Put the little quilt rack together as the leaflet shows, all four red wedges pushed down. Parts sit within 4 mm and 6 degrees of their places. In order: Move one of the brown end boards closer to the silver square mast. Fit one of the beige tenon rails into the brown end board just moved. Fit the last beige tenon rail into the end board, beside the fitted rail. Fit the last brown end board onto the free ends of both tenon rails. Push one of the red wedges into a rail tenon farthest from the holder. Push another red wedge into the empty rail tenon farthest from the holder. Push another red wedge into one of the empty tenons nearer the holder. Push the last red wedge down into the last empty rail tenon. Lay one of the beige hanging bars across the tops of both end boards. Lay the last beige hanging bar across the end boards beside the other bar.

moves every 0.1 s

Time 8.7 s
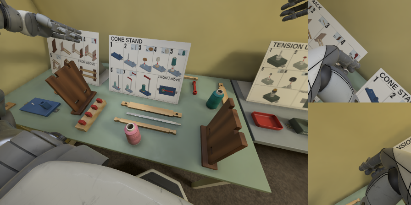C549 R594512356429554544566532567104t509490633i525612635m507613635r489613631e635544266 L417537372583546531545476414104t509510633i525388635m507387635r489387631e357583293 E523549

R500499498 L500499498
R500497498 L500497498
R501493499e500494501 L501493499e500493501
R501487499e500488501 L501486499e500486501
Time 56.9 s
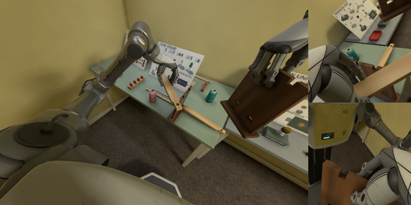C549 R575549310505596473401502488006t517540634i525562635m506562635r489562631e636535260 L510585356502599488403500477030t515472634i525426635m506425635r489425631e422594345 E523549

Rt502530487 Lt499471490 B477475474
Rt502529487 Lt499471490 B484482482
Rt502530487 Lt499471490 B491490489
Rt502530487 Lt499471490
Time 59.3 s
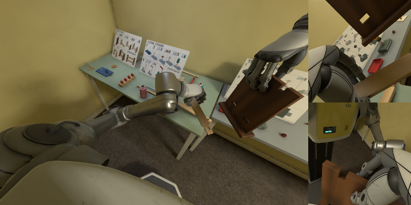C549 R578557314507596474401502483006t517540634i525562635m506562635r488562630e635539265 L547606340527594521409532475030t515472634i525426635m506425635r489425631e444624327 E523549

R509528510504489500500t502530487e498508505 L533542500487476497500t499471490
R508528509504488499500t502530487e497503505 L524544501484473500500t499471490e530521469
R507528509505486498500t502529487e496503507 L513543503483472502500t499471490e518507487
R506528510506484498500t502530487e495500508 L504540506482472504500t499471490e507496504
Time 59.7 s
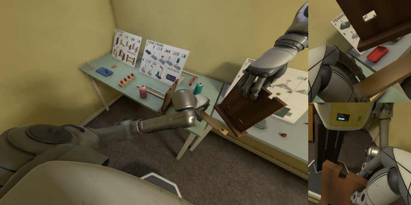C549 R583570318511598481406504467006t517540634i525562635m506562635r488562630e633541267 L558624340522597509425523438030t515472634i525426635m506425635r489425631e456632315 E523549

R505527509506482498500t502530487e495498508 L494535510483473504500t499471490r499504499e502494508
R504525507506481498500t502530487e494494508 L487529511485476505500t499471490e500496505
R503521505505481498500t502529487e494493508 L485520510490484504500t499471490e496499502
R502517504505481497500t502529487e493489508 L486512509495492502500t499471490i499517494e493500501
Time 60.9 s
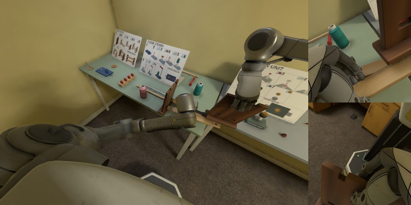C549 R587590325525596515464524410006t517539634i525562635m508562635r488562630e627529273 L553639344515599493452501412030t515472634i525426635m507425634r488425631e454631317 E523549

R499498499501480495500t502530487 Lt498471490
R499497498501481495500t502530487e491483504 Lt498471490
R499497498500481495500t502530487e490481504 Lt498471490
R500497499500480494500t502530486 Lt498471490r501505499
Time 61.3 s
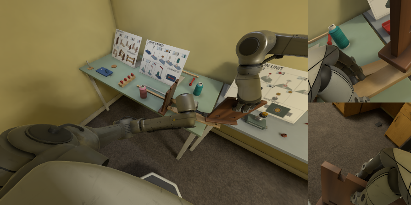C549 R587590325526593524494526404006t517539634i525561635m508561635r488562630e623521275 L553639344515599493452501412030t515472634i525426635m507425634r488425631e454631317 E523549

R500496499499480495500t502530486e491488505 Lt498471490
R500496499499481495500t502530486e489483504 Lt498471490
R500495500498481495500t502530486e489482503 Lt498471490
R500495499498481495500t502530486r501499500e491488503 Lt498471490
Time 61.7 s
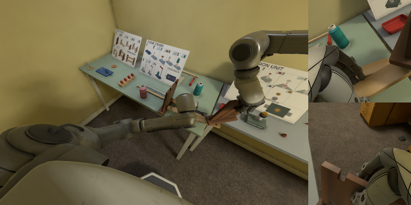C549 R588589325525592530523524406006t517539634i525561635m508561635r488562630e619514276 L553639344515599493452501412030t515472634i525426635m507425634r489425631e454631317 E523549

R501495500497481495500t502530486e491486502 Lt498471490
R503496501497481495500t502530486e490485502 Lt498471490
R503497501496480496500t502530487r500498499e493489501 Lt498471490
R503498501495480496500t502530487 Lt498471490
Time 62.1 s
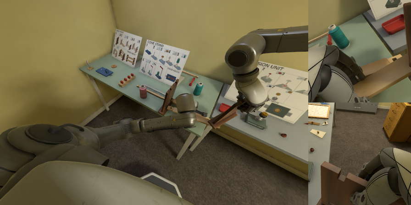C549 R589588326522592532551517416006t517539634i525561635m508561635r489562631e616508276 L553639344515599493452501412030t515472634i525426635m507425634r489425631e454631317 E523549

R504498501495481496500t502530487 Lt498471490
R504500502495481497500t502531487 Lt498471490
R503501502494481498500t502530487 Lt498471490
R503503502494481498500t502531487 Lt498471490
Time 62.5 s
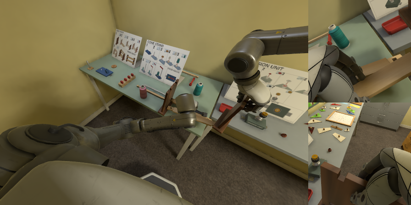C549 R591589327518594531571509430006t517539634i525561635m508561635r489562630e616507275 L553639345515599493452501412030t515472634i525426635m507425634r489425631e454631317 E523549

R503504502493482498500t503531486 Lt498471490
R502506502493483498500t503531486 Lt498471490
R501504500496488499500t503531486 Lt498471490
R499501499t503531486 Lt498471490
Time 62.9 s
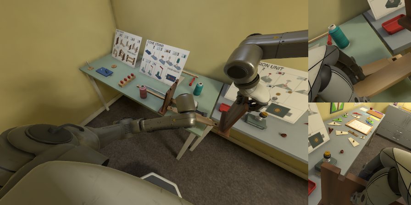C549 R592592328513596525587501451006t517539634i525561635m508561635r489562630e617508275 L553639344515599493452501412030t515472634i525426635m507425634r489425631e454631317 E523549

R499498499500500500500t503531486 Lt498471490
Rt503531486 Lt498471490
Rt503531486 L498499500t498471490
Rt503531486 L496499502500499501500t498471490
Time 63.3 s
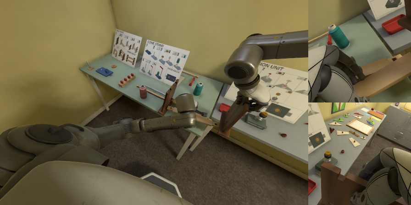C549 R592592328512596525587501451006t517539634i525561635m508561635r489562630e617508275 L552639345515599493452501412030t515472634i525426635m507425634r489425631e454631317 E523549

Rt503531486m498487493 L493498504500499502500t498471490
Rt503531486 L493498504500499502500t498471490
Rt503531486 L494498503t498471490
Rt503531486 Lt498471490
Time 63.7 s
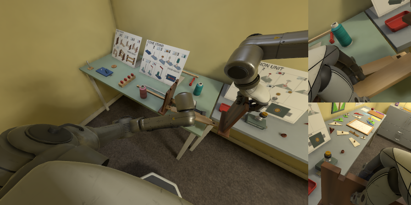C549 R592592328512596525587501451006t517539634i525561635m508561635r489562630e617508275 L550639346513599493453500412030t515472634i525426635m507425634r489425631e453630318 E523549

Rt503531486 L498498500t498471490
Rt503531486 L499498500t498471490
Rt503531486 L500497501t498471490
Rt504531486 L500497501t498471490
